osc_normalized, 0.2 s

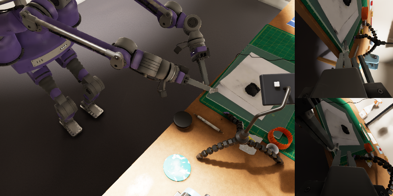R 762 212 57, 70 55 -46, 71 -42 57, 17. L 741 255 30, 71 -46 -53, 45 -28 85, 1. Camera 979 -349 762, -40 43 -81, 74 67 0

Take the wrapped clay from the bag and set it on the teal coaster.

[0.010, 0.009, 0.025, 0.133, 0.139, -0.096, 0.51, 0.000, 0.000, 0.000, 0.000, 0.000, 0.000, 0.99]
